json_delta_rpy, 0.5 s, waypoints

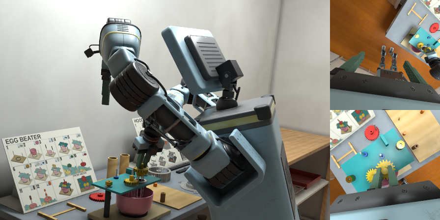R 407 -207 1030, 29 -24 -93, -65 -76 0, 17. L 407 161 1332, 0 0 -100, 0 -100 0, 110. Base. Camera -104 1510 1544, 24 -96 -16, -96 -26 9

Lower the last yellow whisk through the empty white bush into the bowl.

{"right": {"position": {"x": -0.1, "y": 0.3, "z": -18.4}, "rotation": {"roll": 0.1, "pitch": 0.0, "yaw": 0.0}, "grip": 0.00}, "left": {"position": {"x": -0.6, "y": 0.0, "z": 0.1}}, "base": {"forward": -0.1, "left": 0.2, "turn_left": 0.0}}
